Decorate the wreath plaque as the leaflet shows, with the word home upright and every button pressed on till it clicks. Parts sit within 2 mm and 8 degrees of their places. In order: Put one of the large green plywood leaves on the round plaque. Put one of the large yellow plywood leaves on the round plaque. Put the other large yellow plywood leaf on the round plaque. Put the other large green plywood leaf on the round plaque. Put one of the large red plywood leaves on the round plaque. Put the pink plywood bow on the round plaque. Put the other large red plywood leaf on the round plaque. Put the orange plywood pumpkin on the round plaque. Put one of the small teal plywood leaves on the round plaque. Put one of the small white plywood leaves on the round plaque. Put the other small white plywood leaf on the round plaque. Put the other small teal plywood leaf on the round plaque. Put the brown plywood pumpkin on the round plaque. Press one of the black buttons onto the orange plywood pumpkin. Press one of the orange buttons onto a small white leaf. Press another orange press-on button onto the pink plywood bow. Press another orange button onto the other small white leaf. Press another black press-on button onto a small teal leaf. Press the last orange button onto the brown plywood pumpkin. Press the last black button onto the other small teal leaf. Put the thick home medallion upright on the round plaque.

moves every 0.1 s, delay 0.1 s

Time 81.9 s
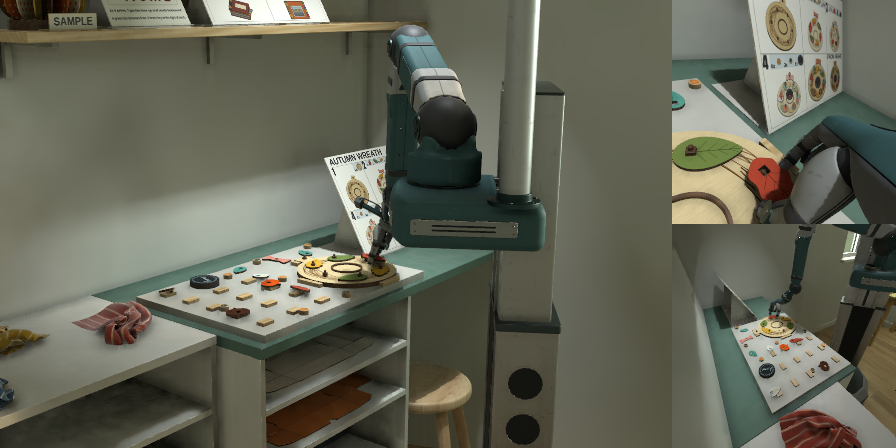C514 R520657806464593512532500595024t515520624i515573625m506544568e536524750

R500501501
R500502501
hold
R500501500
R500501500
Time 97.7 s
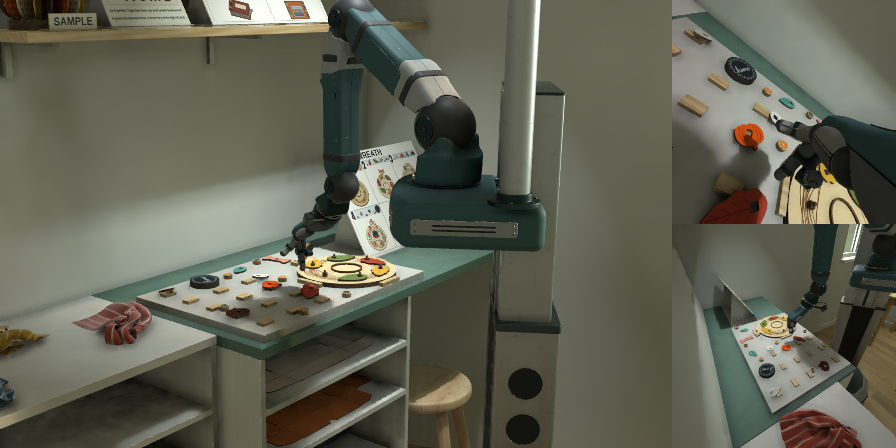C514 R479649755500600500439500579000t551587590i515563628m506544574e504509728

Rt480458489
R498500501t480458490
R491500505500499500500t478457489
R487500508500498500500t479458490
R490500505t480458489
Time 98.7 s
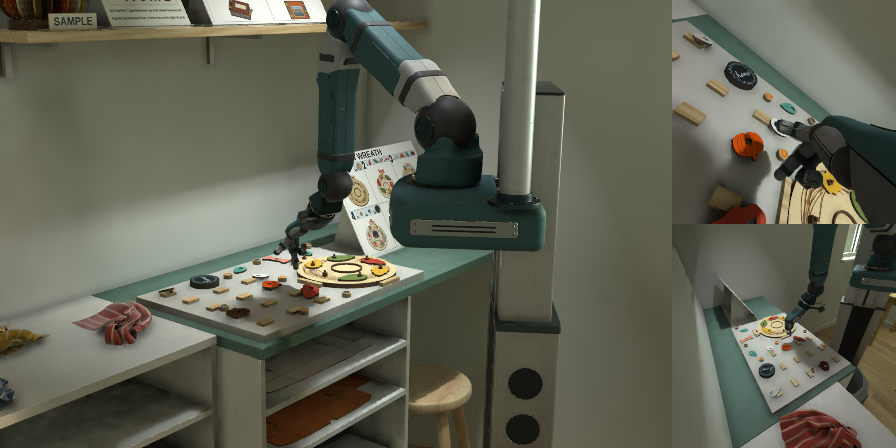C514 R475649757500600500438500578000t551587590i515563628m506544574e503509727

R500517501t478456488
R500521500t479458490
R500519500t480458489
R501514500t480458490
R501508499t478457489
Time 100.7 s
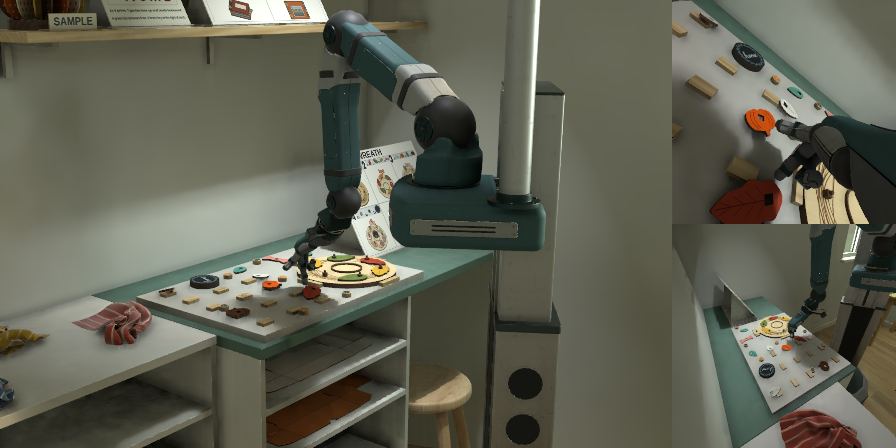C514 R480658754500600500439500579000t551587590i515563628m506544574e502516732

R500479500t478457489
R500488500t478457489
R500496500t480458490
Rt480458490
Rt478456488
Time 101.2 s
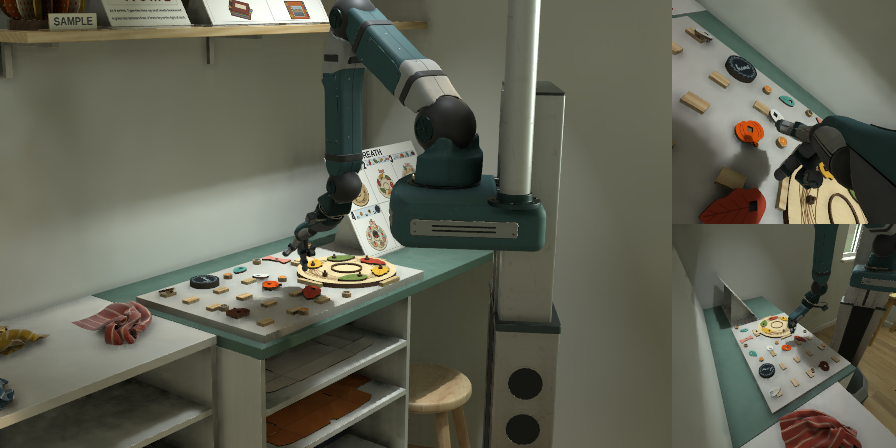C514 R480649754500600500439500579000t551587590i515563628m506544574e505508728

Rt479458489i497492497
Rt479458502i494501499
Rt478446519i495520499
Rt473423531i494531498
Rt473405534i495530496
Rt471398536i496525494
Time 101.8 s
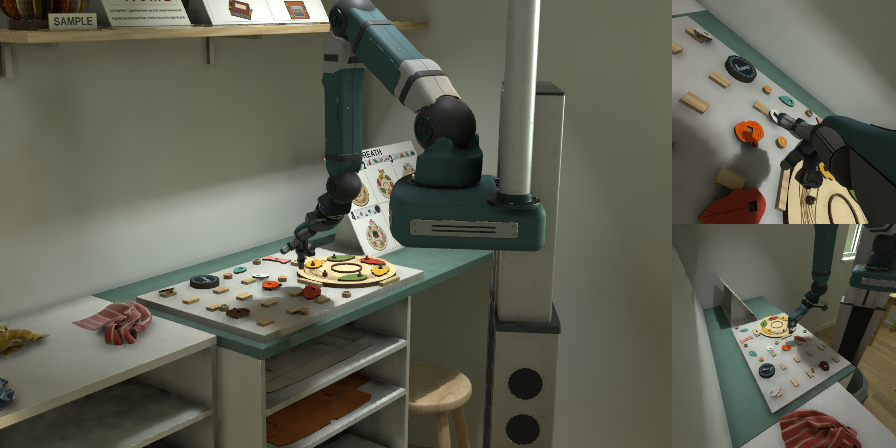C514 R480649754500600500439500579000t555590585i512581628m506544574e505508728

Rt466405530
Rt452449509
Rt485484498
Rt491503500i500495501
R500501500502497499500t493515498i501488503
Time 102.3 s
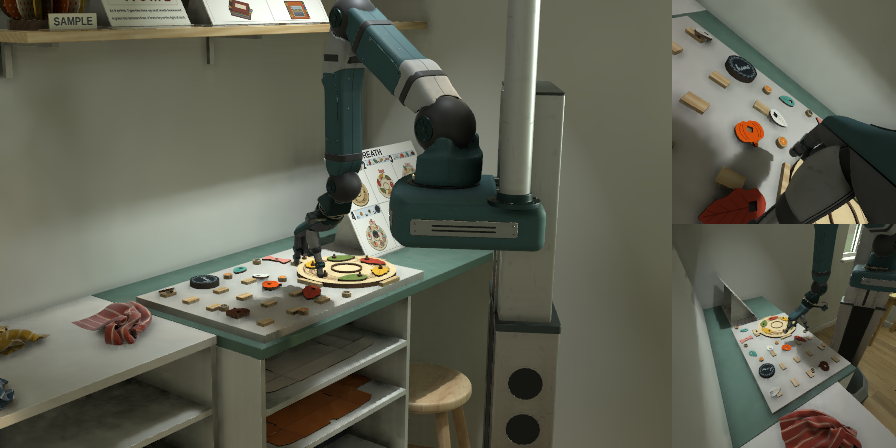C514 R480649754500600500439500579070t524489623i510604624m506544574e505508728

R501501499506494499500t494517493i501489502
R502503497511489498500t496515487
R502504496516485496500t499510488
R502505495519482495500t499507491
R502506495521481494500t500504495
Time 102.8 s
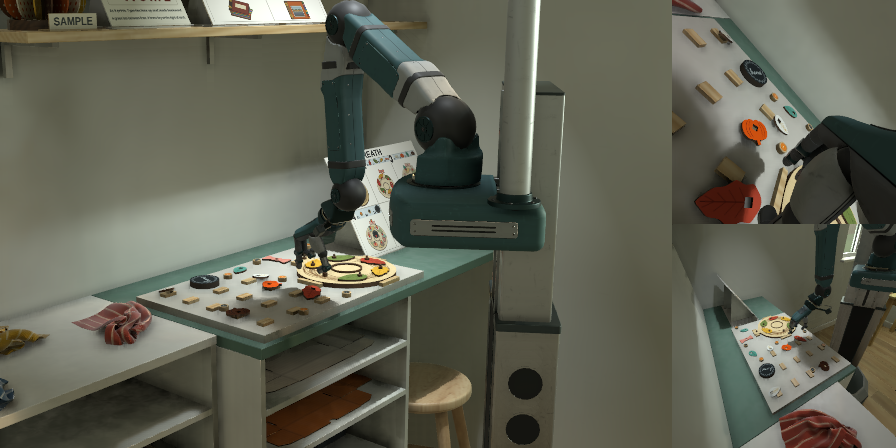C514 R481650754502598518426489566038t517513610i512587628m506544574e503512729

R503506495521482494500
R503505495520484494500t499501501i499512498
R502504496516488495500t499505500i499503499m500500498
R502503497511493497500t499500499i499504499m500499500
R501502499506497499500t500499499i500499500m500500501
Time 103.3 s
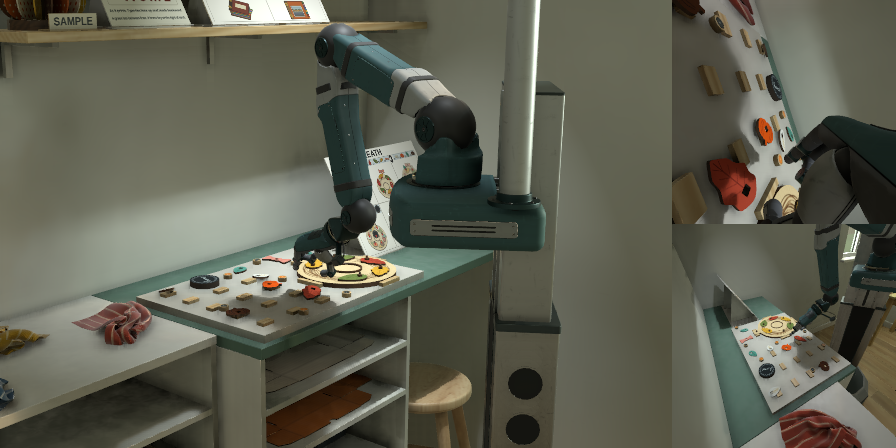C514 R482652753502586550410480538034t516518608i512590627m506544573e497523732

R500501499502499500500m500500501
hold
R500500500i499503499
Ri499505499
R500504500t500506499m500500499
R500513500t501511498i500494501m500500497
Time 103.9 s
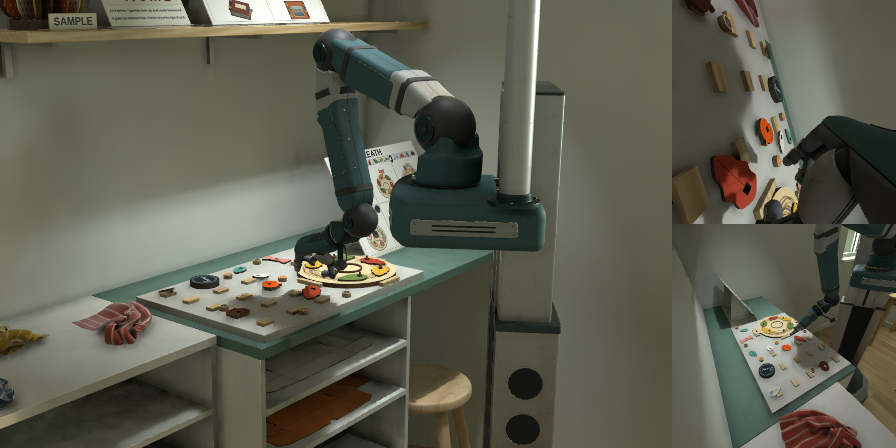C514 R482652752501585553409479536035t516516607i512588628m506543574e496526733

R500520500t501515497i500483501
R500523500t499495501i499507499m500500501
R499521500t499490502i499510498m500500503
R500514500
R500507500
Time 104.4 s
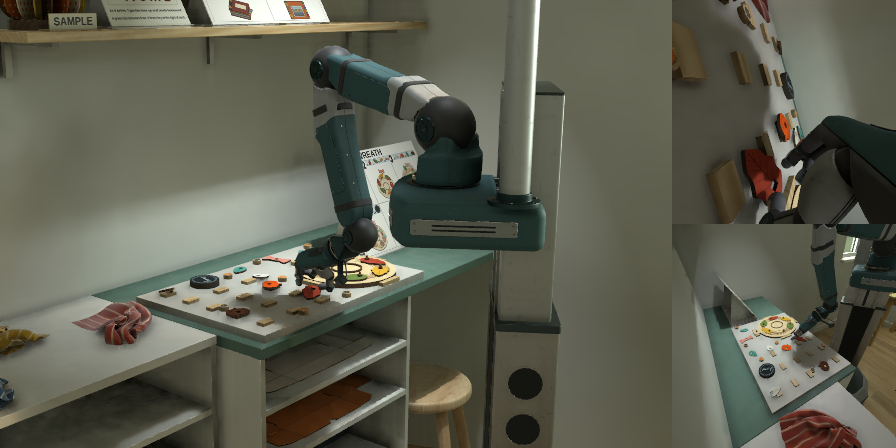C514 R482662753501585553409479536030t516520607i512587628m506543574e494536735

R500503500
hold
Rt501505499i500506499m500500499
Rt501510498i500496500m500500497
Rt502514497i500485501
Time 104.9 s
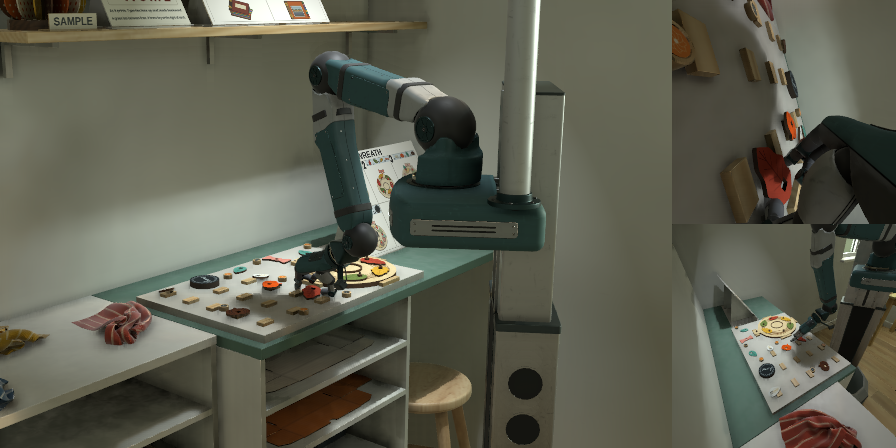C514 R482663752501585553409479536032t516519606i512588628m507543574e494538736

Rm500500497
R502501498500500499500m500500497
R504503497t500502500i500494500m500500497
R504503498i501492499m500500497
Ri502490498m500500497
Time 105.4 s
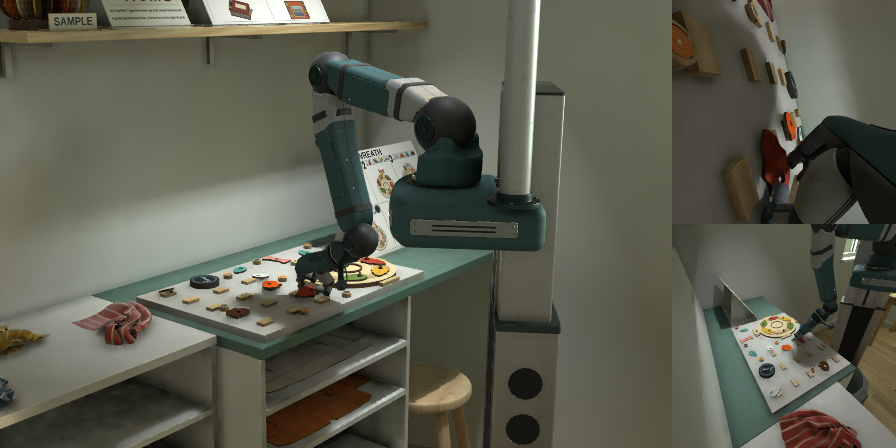C514 R482663752501584554409479535014t517532604i513578629m507543569e494538736

Ri502488498m500500497
Ri502487497m500500497
Rt501504499i503489498m500500497
Ri502498499m500500497
Rt501501501i502504500m500500497
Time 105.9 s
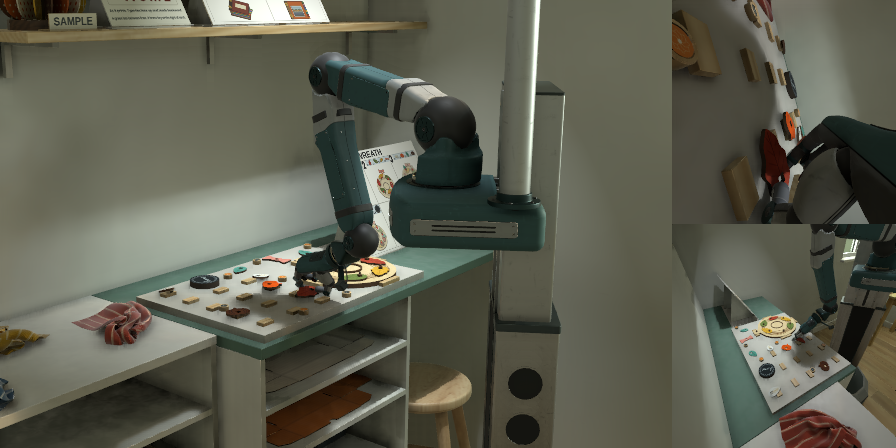C514 R482663752501584554409478535014t517532604i513578627m507544564e494538736

Rt500500502i502504499m500501498
Rt500500501i503502498m500502500
Ri502501498m500501501
Rm500500502
hold
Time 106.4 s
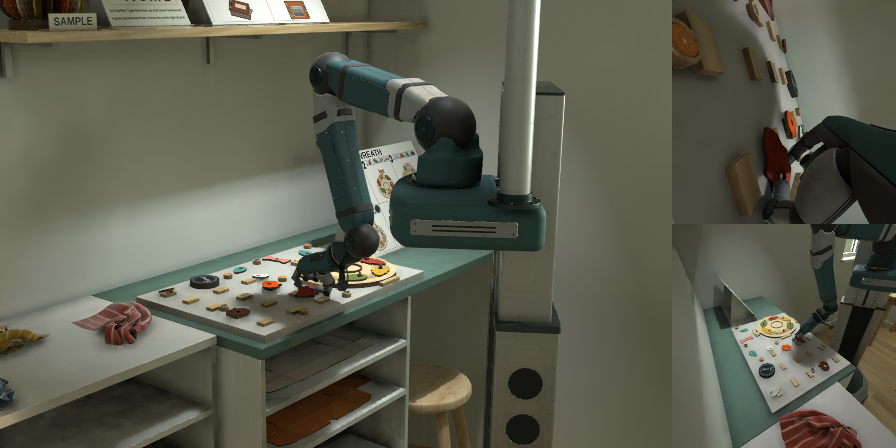C514 R483664752502585553409479536014t518535604i514583624m507545563e494538736

hold
hold
hold
Rm500500501
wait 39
R500500500
R500498500
R500493500
R500488500
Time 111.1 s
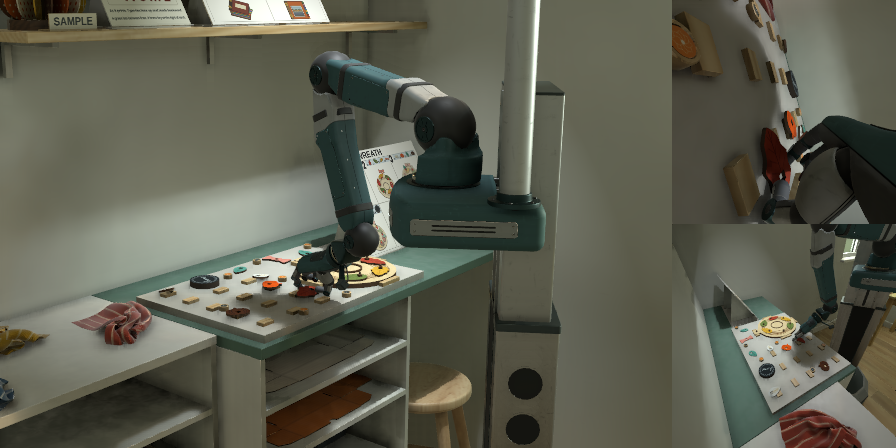C514 R483663752502585553409480536014t518535605i515583624m507545565e494538736

R500487500
R500489500t500495502i500502492m499499510
R500493500
R500497500i500501492m500500507
Ri500497492
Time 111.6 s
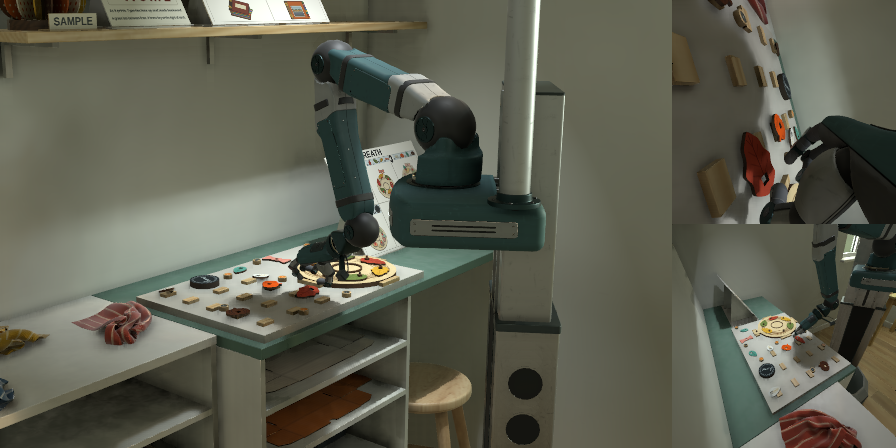C514 R483658752502585553409480536018t518531606i515583617m506543573e495532735

Ri500496493
Rt499496500i500496494
Rt499493500i501496497
Ri501496499
Ri501495500
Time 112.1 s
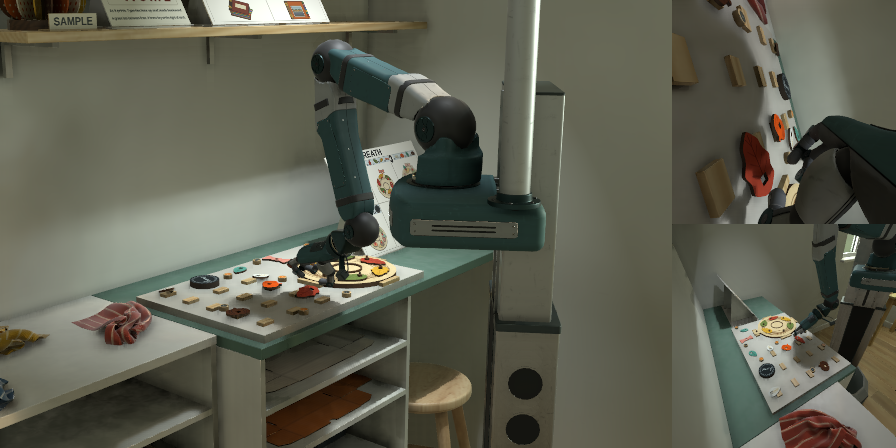C514 R483658752502585553409480536020t517525607i516577608m506544574e495532735

Ri501495500
Ri501495500
Rt500499500i500495500
Ri500495500
Ri500495500
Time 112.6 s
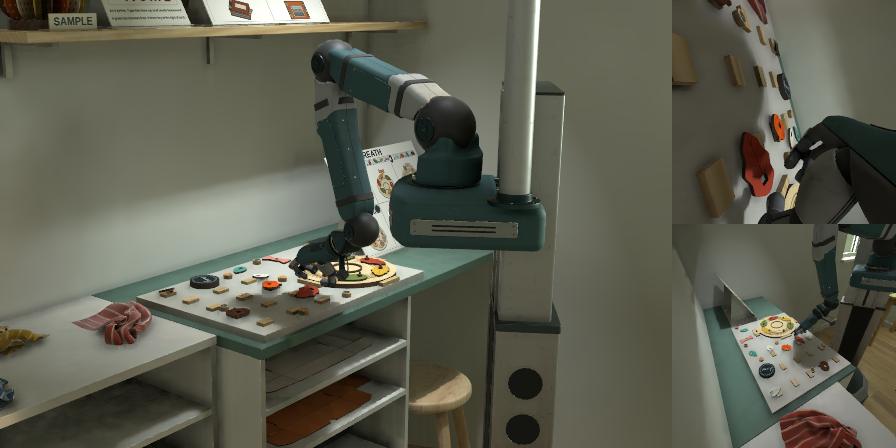C514 R483658752502585553409480536019t517523607i517570608m506544574e495532735

Ri501495500
Ri501495500
Ri501495500
Ri501495500
Ri500495500
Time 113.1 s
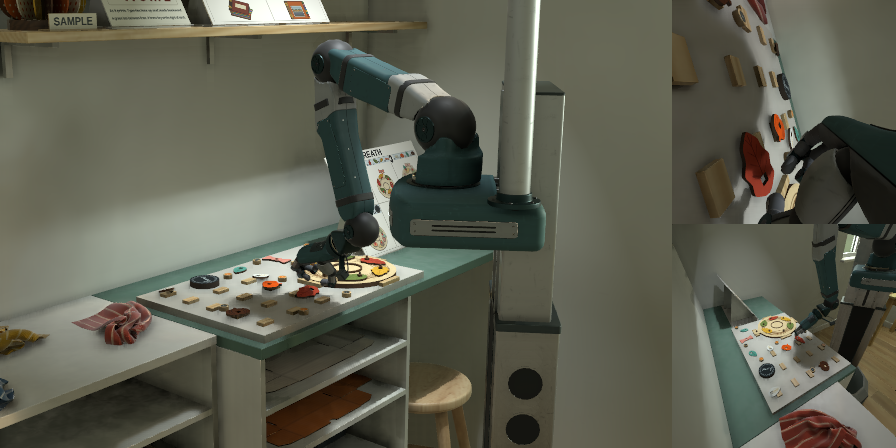C514 R483658752502585553409480536016t517522607i518562608m506544574e495532735

Ri500495500
Ri500495500
Ri501495500
Ri501495500
Rt500503499i500498499
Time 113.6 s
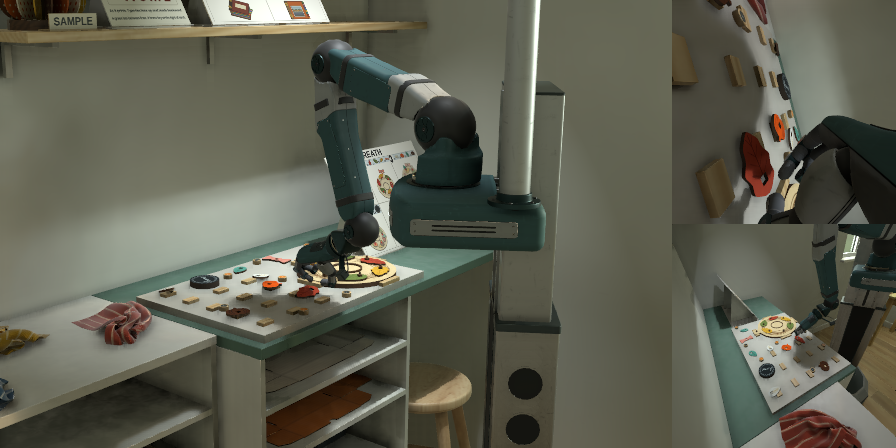C514 R483658752502585553409479536012t517522607i519554608m506544574e495532735

Rt500505500i500498500
Rt500505500i500499500
Rt501505500
Rt501505500
Rt501505500
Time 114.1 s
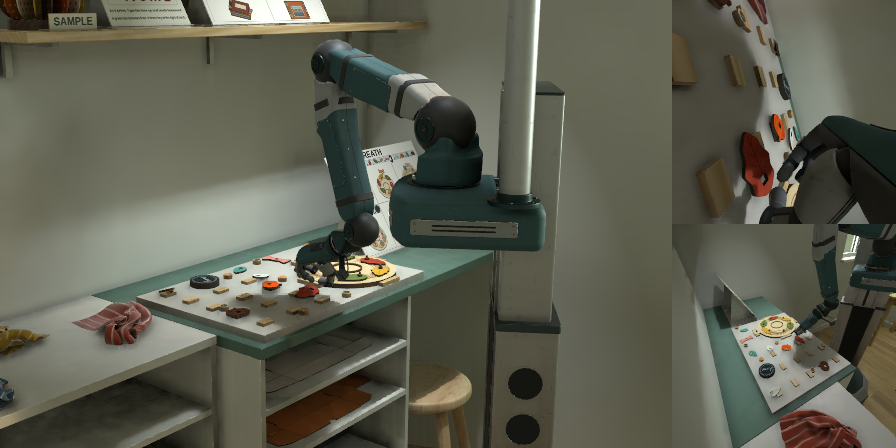C514 R483658752502585553409480536004t517529606i519551608m506544574e495532735

Rt500505500
Rt500500499i499511500
Rt498487501i497521500
Rt498484502i497523500
Rt498488501i498516499
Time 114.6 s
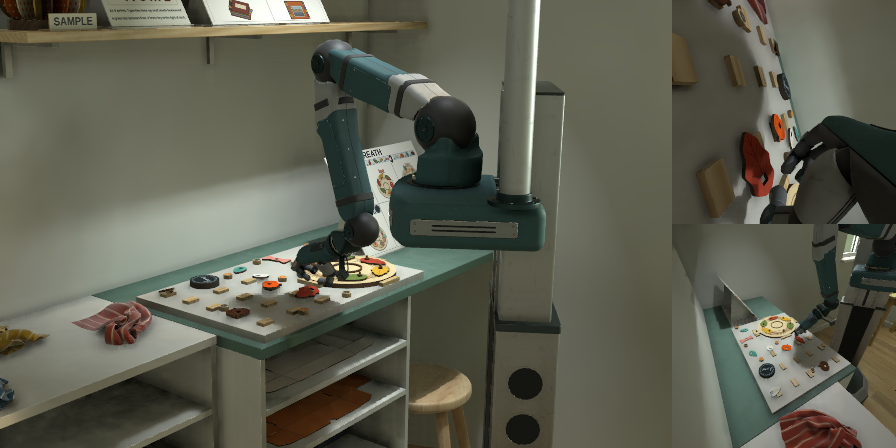C514 R483658752502585553409480536015t517525607i517566608m506544574e495532735

Rt498493499i499508499
Rt499497499
Rt501498499
Rt501499500
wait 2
R501492500
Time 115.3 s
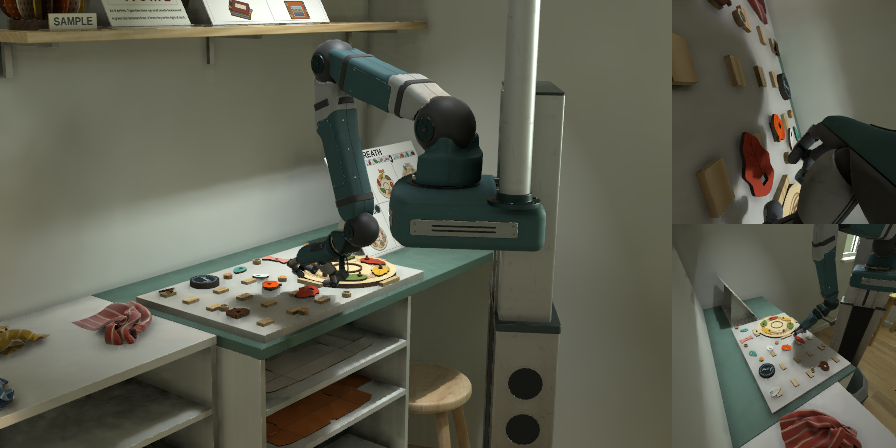C514 R483658752502585553409479536031t516515607i516578607m506544574e495532735

R501485501
R501481500
R500483500
R500489500
hold
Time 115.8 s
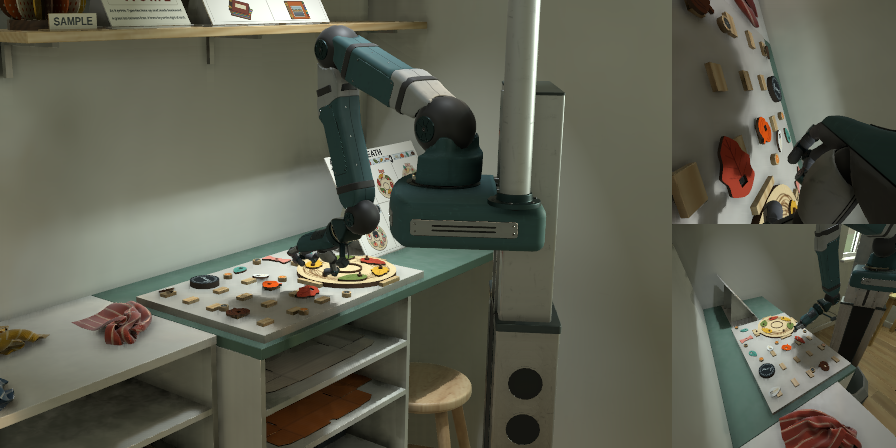C514 R483650752502585553409480536031t516515607i516578607m506544574e497524733

hold
hold
Rt504502501i500503502m500500501
Rt527516504i500519507m499499515
Rt547536497i504543503m497529546
Rt547554482i506550494m497581543
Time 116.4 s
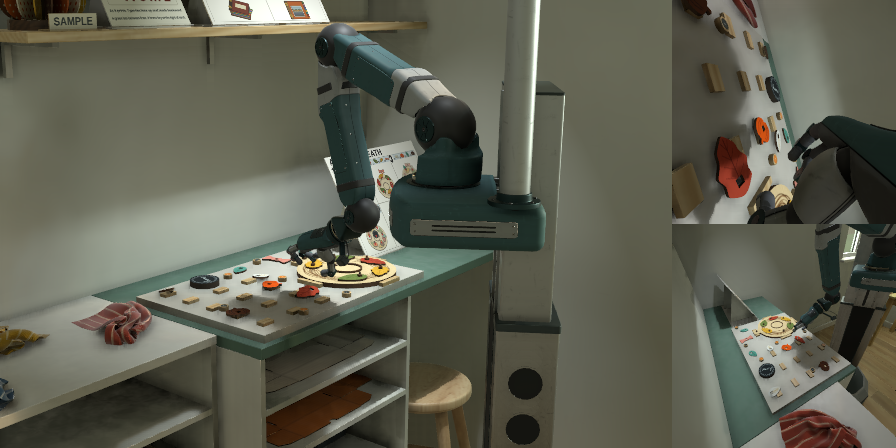C514 R483650752502585553409480536028t533524611i516591613m506542585e497523732

Rt524563469i508541484m499601512
Rt496555468i508522486m501574485
Rt488533479i505509492m501531482
Rt494511491i501499501m500507494
Rt496495506i494477519m499480511
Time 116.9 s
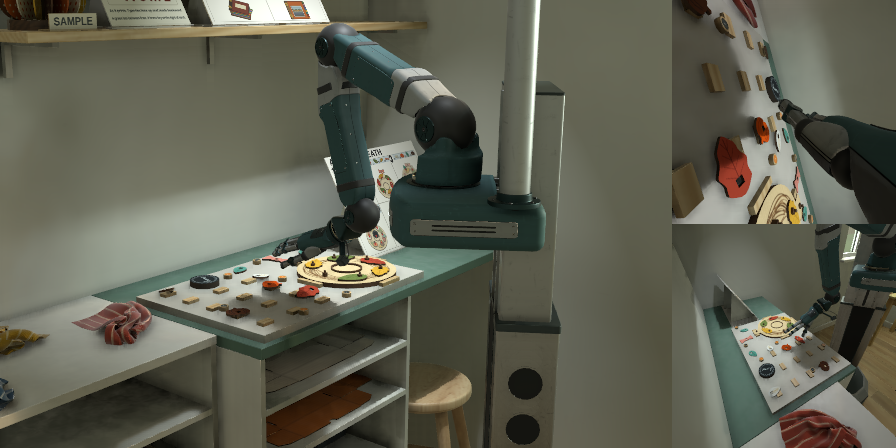C514 R483650752502585553409480536030t564600574i526642598m504647608e497523732

Rt491479514i491445529m500433516
Rt480466514i492420521m501405483
Rt469458502i497435507m502425457
Rt470464493i502459497m501466458
Rt480477493i501487497
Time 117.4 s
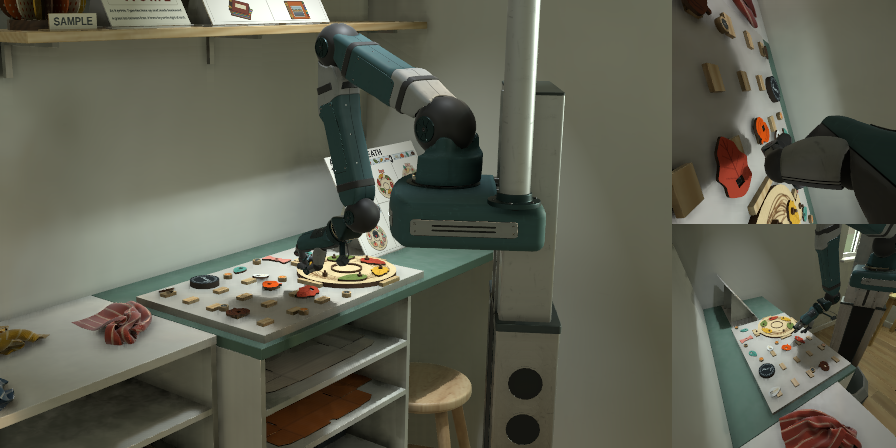C514 R483650752502585553409480536000t537562587i516558627m505547589e497523732

Rt491491497i500496499
Rt496497498i500498500m500500495
R498500504499501500500t497498499i500498500
R496500511497503501500t498498499i500498500
R491500524494506502500i500498499
